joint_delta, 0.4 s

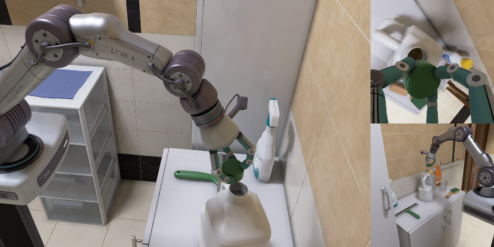R joints 7 37 72 41 59, 598 -66 353, 50 -6 -86, 33 -91 26, 37, tips 0 -31 123, 10 6 118, -28 16 123. Torso joints 721. Camera 532 -557 835, -7 79 -61, 99 10 2

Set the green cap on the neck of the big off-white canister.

R495555489451500485t500515495i500500500m519488493
